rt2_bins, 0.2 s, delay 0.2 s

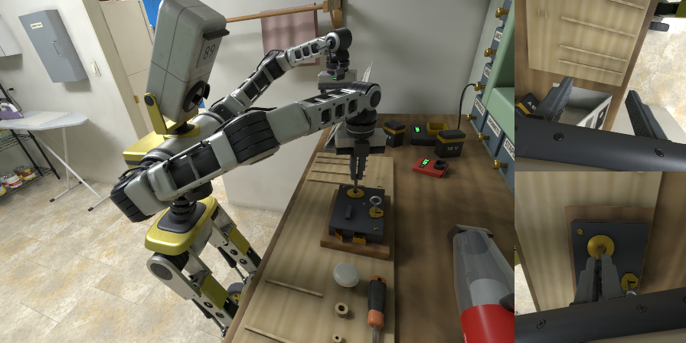R 505 54 133, -1 0 -100, 99 16 -1, 6. L 434 310 220, 0 0 -100, -100 9 0, 70. Base. Camera 491 -573 539, -33 79 -52, 94 31 -14

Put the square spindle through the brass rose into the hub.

0 128 128 126 128 128 128 255 128 128 128 128 128 128 93 128 128 128
